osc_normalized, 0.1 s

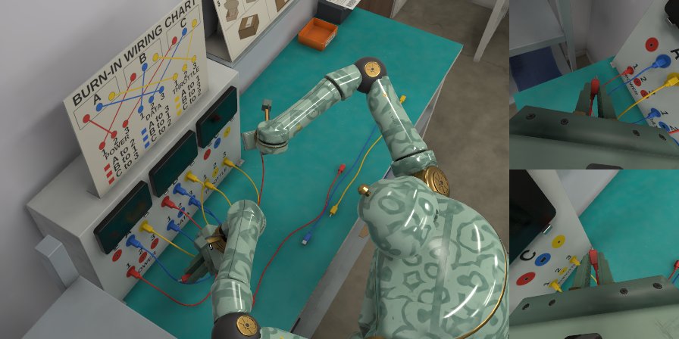R 582 -336 212, 38 -55 -74, -82 -58 1, 14. L 590 118 210, 51 43 -74, 65 -76 0, 14. Base. Camera 257 640 1369, 20 -59 -78, -95 -32 0

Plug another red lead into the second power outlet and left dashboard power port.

[0.000, 0.000, 0.000, 0.000, 0.000, 0.000, 1.00, 0.000, 0.000, 0.000, 0.000, 0.000, 0.000, 1.00, 0.016, 0.129, 0.057]
